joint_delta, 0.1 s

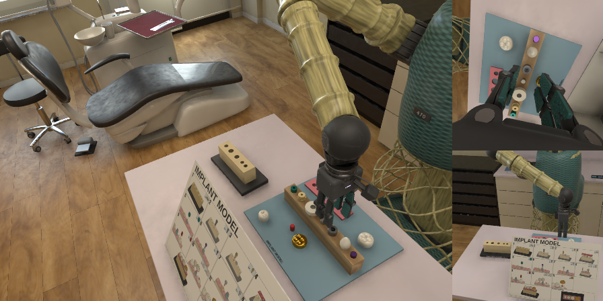R joints 125 7 62 100 -56 -66 -18, 638 172 146, 0 -1 -100, 100 7 0, 40. Torso joints 585. Base. Camera 982 545 794, -20 -72 -66, -92 37 -12

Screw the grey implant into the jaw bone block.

R492492489503492517507500 B500500500
